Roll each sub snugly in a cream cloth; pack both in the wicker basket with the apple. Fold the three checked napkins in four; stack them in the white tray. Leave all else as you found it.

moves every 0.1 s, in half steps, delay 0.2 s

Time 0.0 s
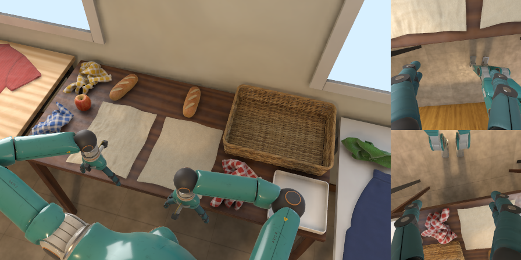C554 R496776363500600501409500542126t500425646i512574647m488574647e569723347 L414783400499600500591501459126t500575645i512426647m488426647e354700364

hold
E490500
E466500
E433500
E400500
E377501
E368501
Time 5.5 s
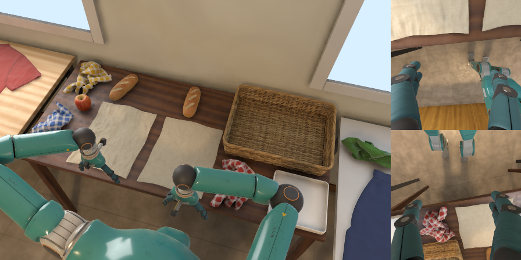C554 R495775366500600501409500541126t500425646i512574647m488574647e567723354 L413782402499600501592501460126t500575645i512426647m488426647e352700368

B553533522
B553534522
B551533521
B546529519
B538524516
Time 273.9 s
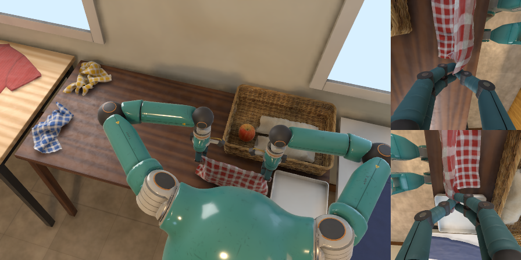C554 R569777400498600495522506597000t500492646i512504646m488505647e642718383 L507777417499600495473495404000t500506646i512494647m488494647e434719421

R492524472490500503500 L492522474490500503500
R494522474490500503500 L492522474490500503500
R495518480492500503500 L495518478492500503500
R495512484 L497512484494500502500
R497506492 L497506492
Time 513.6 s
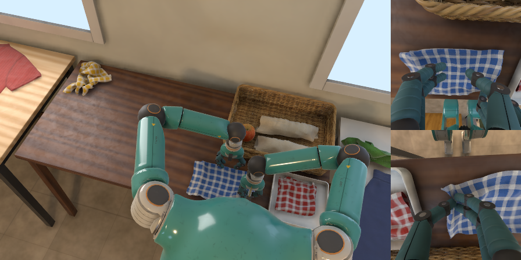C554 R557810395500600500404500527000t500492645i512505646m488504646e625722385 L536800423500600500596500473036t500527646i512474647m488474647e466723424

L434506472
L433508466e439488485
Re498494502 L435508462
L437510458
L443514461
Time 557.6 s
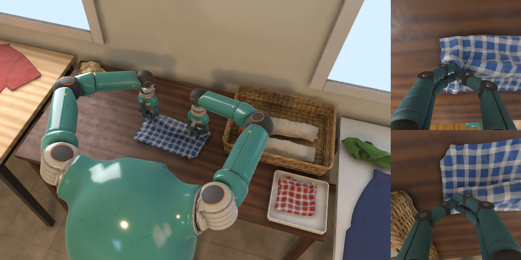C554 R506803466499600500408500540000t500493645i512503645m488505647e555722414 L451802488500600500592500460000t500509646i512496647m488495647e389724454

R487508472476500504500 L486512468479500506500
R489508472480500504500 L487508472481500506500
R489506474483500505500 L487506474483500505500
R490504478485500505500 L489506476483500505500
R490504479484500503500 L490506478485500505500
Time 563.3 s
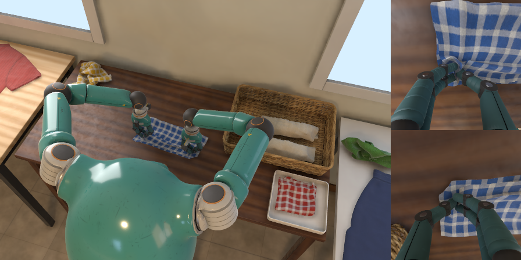C554 R500815452500600500408500540000t500493645i512502645m488504647e556727413 L444816472500600500592500460000t500509646i512496647m488495647e379728451

R497508493 L497508494
R499510496 L500512498
R500508500 L500510498
hold
hold
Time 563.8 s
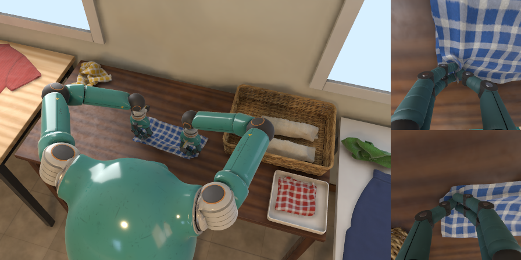C554 R498816449500600500408500540000t500493645i512502645m488504647e556727413 L443816470500600500592500460000t500509646i512496647m488495647e377729450

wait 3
R500502498
hold
R500504500
hold
hold
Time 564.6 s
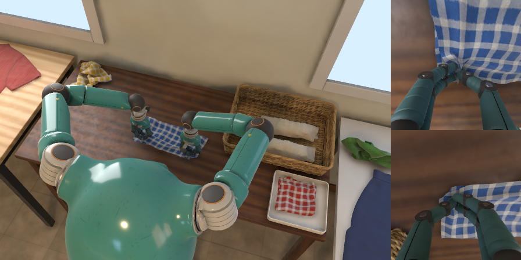C554 R498816449500600500408500540000t500493645i512502645m488504647e556727413 L443817469500600500592500460000t500509646i512496647m488495647e377729450

hold
hold
R500504500
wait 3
L500504500
hold
hold
R502506500 L498504500t500493497
R504504499t500498499i500505501m500501499 L496504503t500499498i500499499m500499499
R506504497t500487501i500517502m500514500 Lt500510500i500487500m500487500
Rt500479501i500518501m500522500 L496502503t500517500i500479500m500480500
R504504499t500478501i500523501m500524500 L494500503t500518501i500478501m500479501
R506504499t500479501i500521501m500521500 Lt500512500i500481500m500482500
Rt500483501i500519501m500516500 L496502501t500505500i500486500m500487500
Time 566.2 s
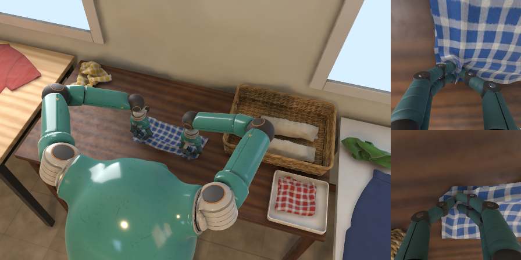C554 R499816449500600500408500540008t500486644i512512646m488512646e557727413 L443817470500600500592500460011t500516645i512488646m488487646e377729450

R506504497t500486501i500514500m500511500 Li500490500m500491500
R506504497i500508500 L496502503i500495501
Rt500504500i500497500m500498500 Lt500496499i500501500m500501500
R502502500t500518497i500487499m500488499 L496502503t500490497i500509499m500508499
R504502499t500526494i500480497m500481497 L496502503t500484495i500514498m500514498
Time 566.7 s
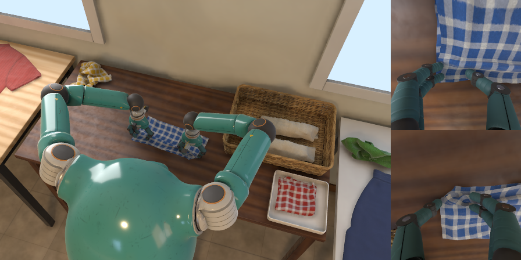C554 R500816448500600500408500540053t500464645i512534646m488534646e558727412 L442817470500600500592500460041t500527645i512468646m488470646e376729450

R506504497t500501501i500497501m500496501 L496502503t500485494i500514497m500514497
R504502497t500501501i500498501m500498501 L498500500t500492498i500509499m500508499
R504500499t500505500i500495500m500496500 L498500500t500499501i500503500
R504502499t500508498i500494499 L496500501t500516505i500492503m500491503
R504502497t500505499i500496499m500497499 L496500503t500516505m500490503
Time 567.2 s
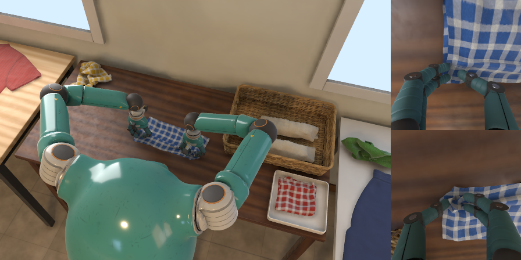C554 R501817448500600500408500540027t500478644i512522646m488523645e559727412 L441817471500600500592500460011t500511640i512482644m488483644e376729450

R504502497t500500501i500499500m500499501 L496500503i500492502
Rt500498502i500501501 Lm500494501
Rt500498502m500501501 Lm500495501
hold
Lt500501500m500496501
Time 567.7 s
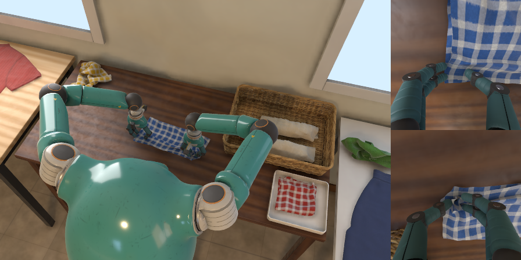C554 R502817447500600500408500540018t500484644i512518645m488520645e559727411 L440817471500600500592500460034t500526646i512475646m488476646e375728449

Lm500496501
Lm500495501
R500502500t500499501m500501501 L500500500t500501500
R500496500i500501501 L500496500
R500490500 L500488500t500501500m500499500
R500480502m500500501e498482502 L500480500m500502500
R500474502i500499500m500499500 L500474500
R500468500 L502468500
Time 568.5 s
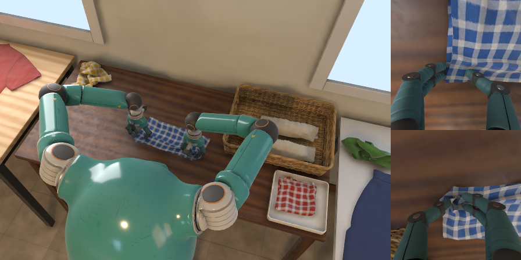C554 R502816447500600500408500540021t500482646i512519646m488521646e560726411 L440816471500600500592500460038t500527646i512474647m488471647e375728450

R500466498t500501500 L502466500m500502500
R500464500m500499500 L500466500t500499500
R500468502t500491500i500507500m500505500 L498468500
R500476500t500488500i500509500m500508500 L500476500
R500482500 L500482500
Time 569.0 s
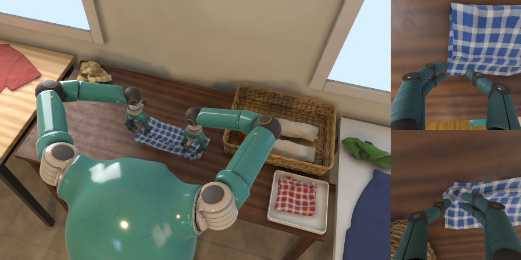C554 R502807447500600500408500540020t500483646i512519647m488520646e561720411 L440807471500600500592500460037t500528646i512474647m488474647e373723449

hold
hold
L500500500
R500500500
R496500501t500503500i500497500m500497500 L500500502t500499500i500501500m500501500
R485498505t500505499 L505500513
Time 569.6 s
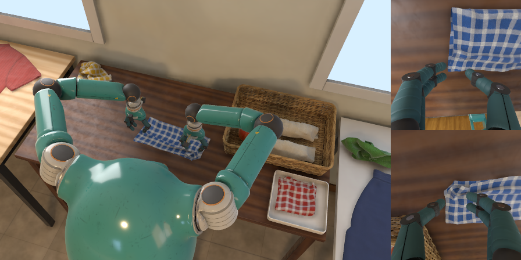C554 R502803447500600500408500540040t500471646i512528647m488528646e561718411 L440803471500600500592500460036t500527646i512474647m488474647e373721449

R469498510t500503500 L511500526
R450498514500502500500t500506498i500496499m500496499 L518500541
R436498518t500499500i500499500m500499500e443502531 L524500550500502500500
R428498520t500499500i500501500 L524500552
R429498521500502500500m500501501 L523500547500502500500
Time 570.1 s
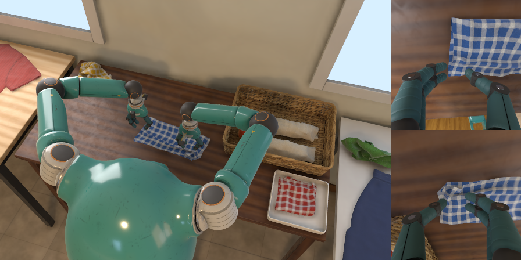C554 R496803449500600500408500540033t500475645i512525646m488525646e556719414 L442803476500600500592500460034t500526646i512475646m488475647e376722450

R428500520500502500500i500501500 L523500536
R428502520 L522500529
R425502522 L522500522
R423502525502500500500 L524502520
R425504524e421508511 L525504516
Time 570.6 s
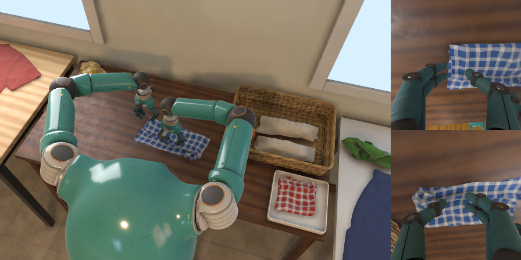C554 R478802454500600499409500541033t500474645i512525646m488525647e539721421 L448803487500600499591499459034t500526646i512475646m488475647e386724453

R428508526e420508507 L523506514
R429510525 L520506510
R433514523 L516512507
R441516523 L509516504
R449526522 L504526499
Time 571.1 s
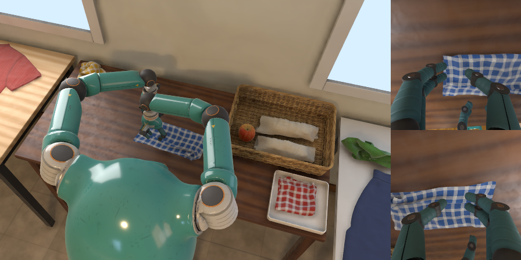C554 R456804461500600499409500541033t500474645i512525646m488525647e517725423 L454804491500600499591499459034t500526646i512475646m488475647e393726454

R463532517 L499532496
R476532513 L499532494
R489520508 L501520496
hold
R500500500
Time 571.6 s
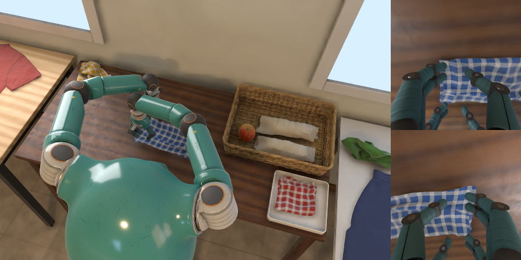C554 R445811466500600499409500541033t500474645i512525646m488525647e500732420 L455811491500600500591500459034t500526646i512475646m488475647e395730454

hold
Le502492502
Le507484503
Le507478505
Le509478504
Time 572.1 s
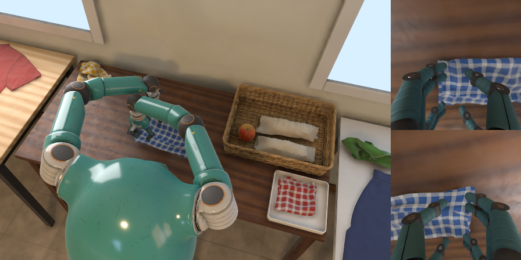C554 R444812466500600500409500541033t500474645i512525646m488525647e499733420 L456812491500600500591500459034t500526646i512475646m488475647e396730454

R498504498 L498506498
R493508497 L495512497
R491516496 L495520493
R495516497 L497520496
R500514500 L500516500
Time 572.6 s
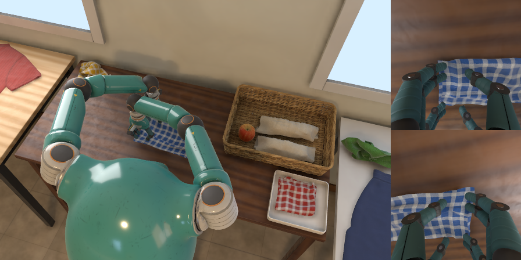C554 R443813466500600500409500541033t500474645i512525646m488525647e498733420 L455813491500600500591500459034t500526646i512475646m488475647e397726454

R500514500 L500512500
R498510500 L500508500
R500506500 L500506500
L500506500
R500504500m500501500
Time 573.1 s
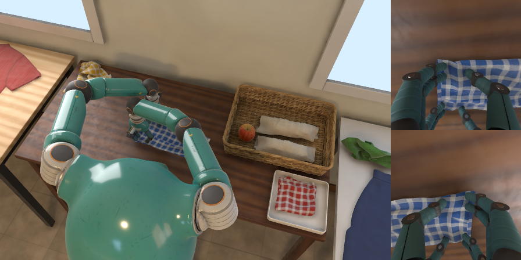C554 R443816466500600500409500542033t500474645i512525646m488525647e496736419 L455817490500600500591500459034t500526646i512475646m488475647e397728454

Lm500499500
L500504500500502500500
Ri500501501 Li500499501
hold
Rt500504500i500496500m500496500 Lt500495500i500504500m500504500
R502504498 L502504498
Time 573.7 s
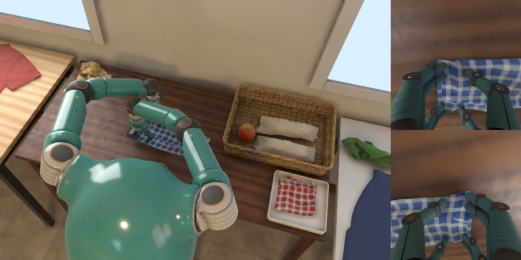C554 R443816466500600500409500541033t500474645i512524646m488524646e496736418 L455817490500600500591500458034t500526646i512475646m488475646e397729454

R504504497t500504500i500496500m500496500 L504504497t500495500i500505500m500504500
R506504497t500504500i500496500m500496500 L504504497t500495500i500504500m500504500
R506504499t500504500i500496500m500496500 L504504497t500495500i500504500m500504500
R506504499t500504500 L504504497t500495500i500504500m500504500
Rt500504501i500496501m500496501 L504504499t500495500i500504500m500504500
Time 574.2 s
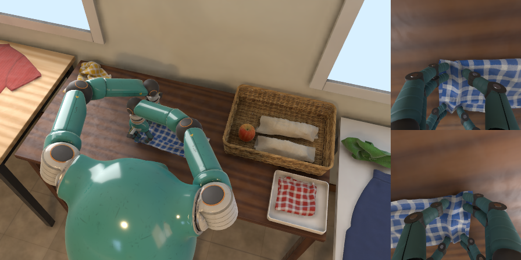C554 R443816465500600500409500541024t500479645i512520646m488520646e497736419 L455817490500600500591500458023t500520646i512480646m488480646e398729454

R506504497t500504501m500496501 L504504499t500495500i500504500m500504500
R506504497t500504500i500496500m500496500 L504504497t500495500i500504500m500504500
R506504499t500505500i500495500m500495500 L504504497t500495500i500504500m500504500
Rt500505500i500495500m500495500 Lt500495500i500504500m500504500
R504504497t500505500i500496500m500495500 L502504500t500495500i500504500m500504500
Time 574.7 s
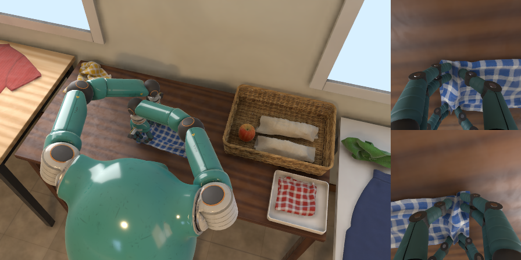C554 R444816465500600500409500541013t500485646i512515646m488515647e499736419 L457817490500600500591500458012t500513646i512485646m488485646e398729454

R506504497t500505500i500495500m500495500 L504504499t500495500i500505500m500504500
Rt500505500i500495500m500495500 L504504497t500495500i500505500m500504500
R504504499t500505500i500495500m500495500 Lt500494500i500506500m500505500
Rt500503500i500495500m500494500 Lt500494500i500507500m500505500
Rt500501499i500494499m500493499 Lt500499499i500507499m500506499
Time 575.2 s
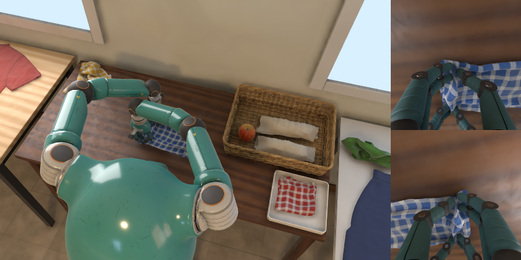C554 R445816465500600500409500541002t500491646i512510647m488509647e500735420 L457817489500600500591500458003t500508646i512487647m488489647e399729454

Ri500493499m500493499 Lt500498499i500504499m500503499
Rt500503499i500497499 Lt500493497i500506497m500506498
Rt500507498i500496498m500496498 Lt500489496i500508497m500508497
Rt500511496i500494497m500494497 Li500508497
hold
R504502499 L502504500
R504498499m500493497 L502500500
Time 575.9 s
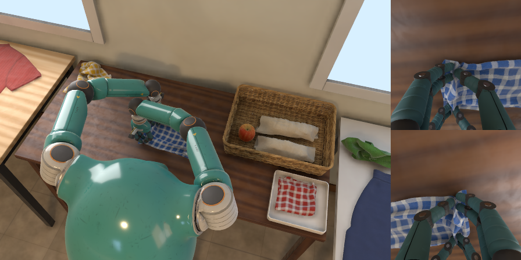C554 R445816465500600500409500541000t500490647i512508647m488506648e501735420 L457817489500600500591500458000t500505646i512489648m488490647e399729454

R504492499 L502492500
R502484500 L502486498
R502478500e507478507 L504478497
R504474497e511476506 L504474497e500478502
R506474497e513480506 L504472499m500508497
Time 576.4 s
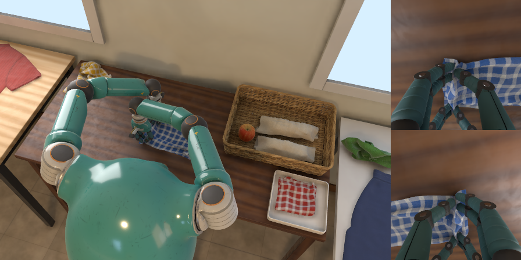C554 R446815464500600500409500541000t500491646i512508647m488507648e502734420 L458815489500600500591500458000t500505646i512490648m488490648e398728455

R504472497 L504472499
R504476497 L504478497
R502480500 L502480500
R502488500 L502488500
hold
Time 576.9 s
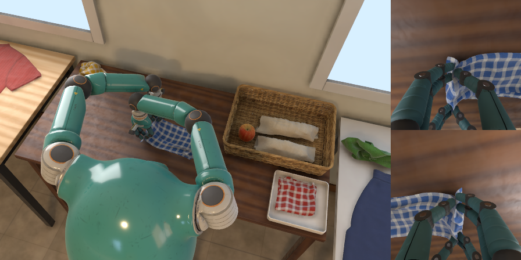C554 R447807464500600500409500541000t500491646i512508647m488507648e505728422 L459808489500600500591500458000t500505646i512490648m488490648e398722455

hold
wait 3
R500502498
L500502498
hold
R500502500 L500502500
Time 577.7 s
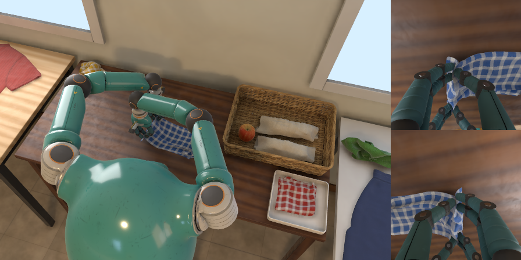C554 R447805464500600500409500541000t500491646i512508647m488507648e506728422 L459806489500600500591500458000t500505646i512490648m488490648e398722455

hold
hold
R506486497 L506484497
R513468495 L511466496
R521446492 L519444492
R526436489 L524432489
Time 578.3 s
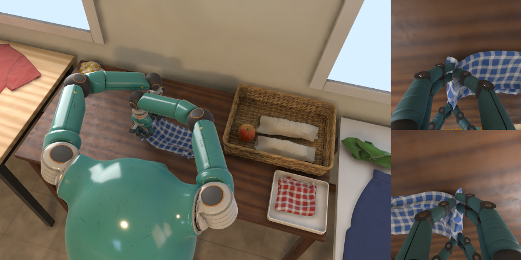C554 R447805463500600500409500541000t500491646i512508647m488507648e507727422 L459805488500600500591500458000t500505646i512490648m488490648e398721455

R530428486e543448504 L526426489500498500500
R532428486500498500500e543448502 L526426487
R530426484498496500500e543450500 L526426487500496500500
R530428484498494500500 L526428485498494502500
R532428484500494498500 L526426485500494502500
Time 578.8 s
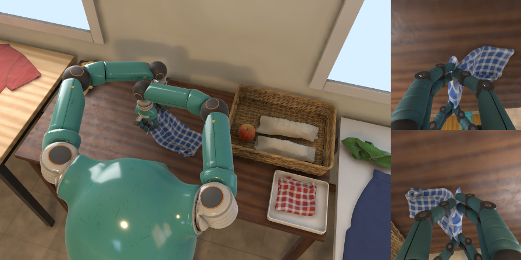C554 R455785460500600501409499540000t500491646i512508647m488507648e518715424 L466785485501600500591500459000t500504646i512490647m488490648e400712455

R531428482500494498500 L527426483500494500500
R533430480498490500500 L525432481498490500500
R535430479496488501500 L523434481498486500500
R540430476496484501500 L525432481498484500500
R540428472496480501500e543458482 L524432477496480503500
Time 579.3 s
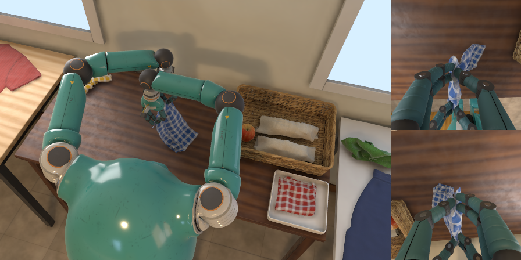C554 R462768455500600500406500534000t500491646i512508647m488507648e529704422 L472768481500600500594500465000t500504646i512490647m488490648e404702454

R541430470494478501500e545458477 L522434476494478503500
R543436470494480501500e545468477 L522440476496478501500
R545448471496480501500 L523452473496478501500
R547460471496476501500 L523464471496478503500
R547470471496474503500 L523472471496476503500
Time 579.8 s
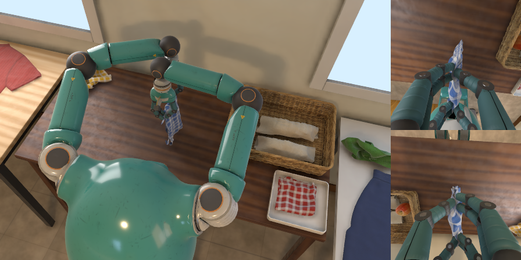C554 R475748447499600497401499516000t500491646i512507647m488507648e541694417 L479749474499600496599500485000t500504646i512490647m488490648e409693452

R549476470496472503500 L525476471496472503500
R551480470496472503500 L525482469498470502500
R551480470496472503500 L524482467499470504500e520476488
R553482470498470502500 L524484465499472504500
R553484470498470502500e547496467 L526486465498472502500
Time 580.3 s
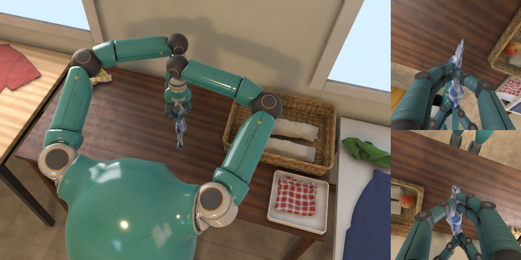C554 R487741440498600494400497493000t500491646i512507647m488507648e555692411 L485742467498600494600502507000t500504646i512490647m488490648e415688450

R553484470498472502500 L526486463498470502500
R553488470496472503500 L526490463498470502500
R554492472496470503500 L526492463498472502500
R554492474498470502500 L526492463498472502500
R550494474498472502500 L525494461498470502500
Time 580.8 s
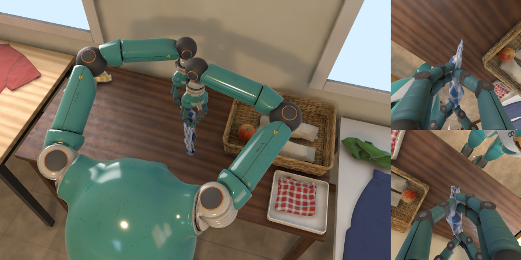C554 R502736431497600492407494464000t500491646i512507647m488507648e568692402 L493739456497600492593505536000t500504646i512491647m488490648e421683447

R550498472498472502500 L525496461499470504500
R548500475498470502500 L527498460499472504500
R549500477498470502500 L527498460498472502500
R547500477498470502500 L527498460500470502500
R547500477498472502500e530502456 L527498460501470504500
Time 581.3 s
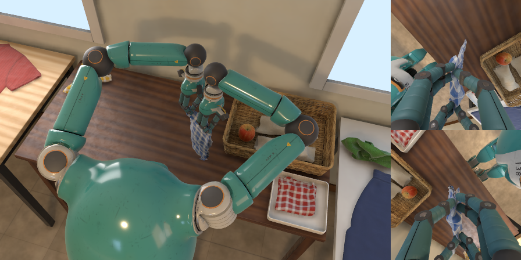C554 R516735424497599490420491440000t500491646i512507647m488507648e578695391 L500737445497599490580509559000t500504646i512491647m488490648e427680444

R546500475498472502500 L529498458501470504500
R547500477501470504500 L528496456500470502500
R545502479501470504500 L526500456501472504500
R545502479500472502500 L528500456501472504500
R543500480500472502500 L528498456498470502500
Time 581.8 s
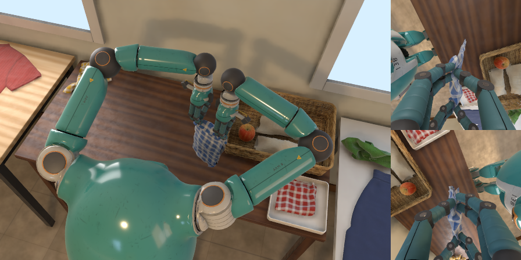C554 R527735418497599489438489423000t500491646i512507647m488507648e586697380 L507737435497599489562510578000t500504646i512491647m488490648e434677439

R543502480499470504500 L528498456498470502500
R543502480499470504500 L528500456501472504500
R541502480500472502500 L528500456501472504500
R534502486500476502500 L526500463500476502500
R522502490500484502500 L517500472500484502500
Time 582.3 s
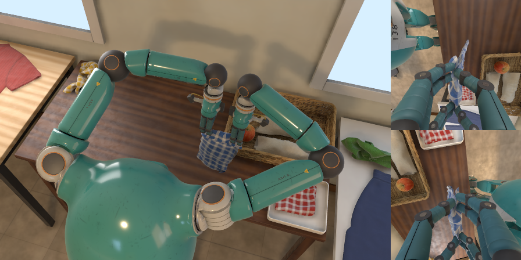C554 R539736412496599488461488409000t500491646i512507647m488507648e592698368 L514736423497599488539512591000t500504646i512491647m488490648e442674433

R511500496500492500500 L508500486500492500500
R504500499
hold
hold
hold
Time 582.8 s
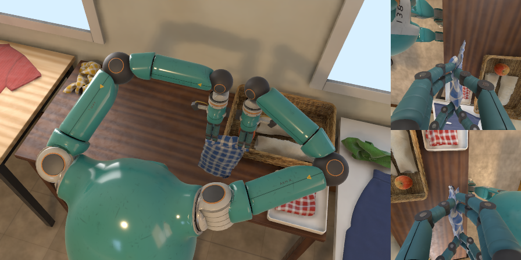C554 R545736410497599488473488404000t500491646i512507647m488507648e594699362 L518736417497599488526512596000t500504646i512491647m488490648e446673430

hold
hold
L500498500
hold
hold
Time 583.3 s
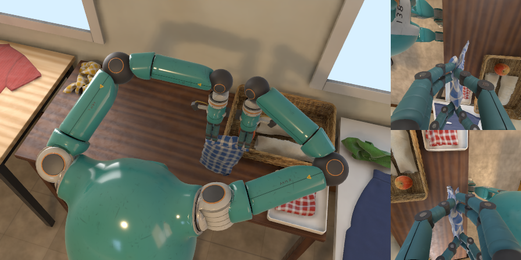C554 R545736410497599488473488404000t500491646i512507647m488507648e594699363 L518736417497599488527512596000t500504646i512491647m488490648e446673430

hold
hold
hold
hold
hold
hold
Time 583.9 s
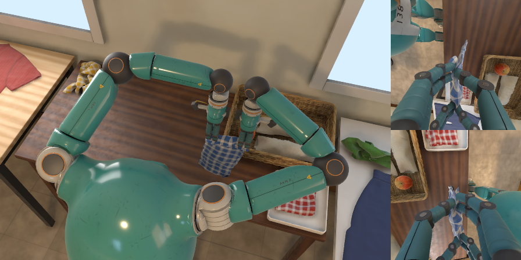C554 R545736410497599488473488404000t500491646i512507647m488507648e594699363 L518736417497599488527512596000t500504646i512491647m488490648e446673430

hold
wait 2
B500497500
B499494500
B498489500
B498485500
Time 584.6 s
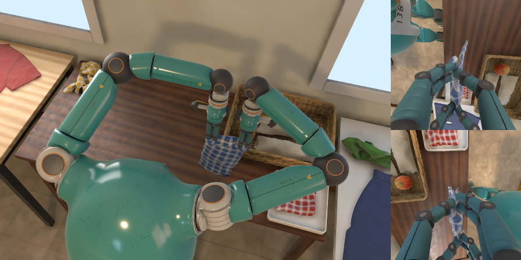C554 R545736410497599488473488404000t500491646i512507647m488507648e594699362 L519736417497599488527512596000t500504646i512491647m488490648e446673430

B497481500
B497478500
B496475500
B496472499
B495469499
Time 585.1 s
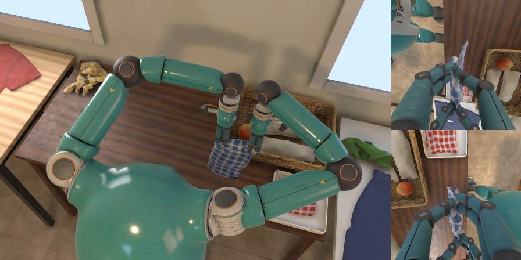C554 R554736406497599488473488404000t500491646i512507647m488507648e602699359 L528736413497599488527512596000t500504646i512491647m488490648e454673426

B495467500
B495465500
B495463500
B494462500
B494461500
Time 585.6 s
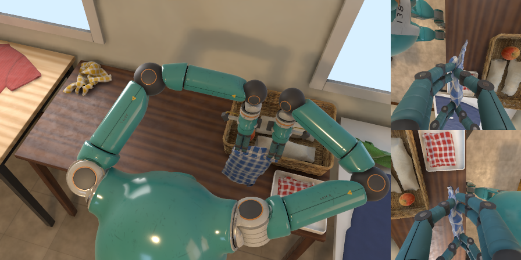C554 R570736398497599488473488404000t500491646i512507647m488507648e617699352 L544736406497599488527512596000t500504646i512491647m488490648e470673419

B494461499
B494462499
B494462500
B495463500
B495465500
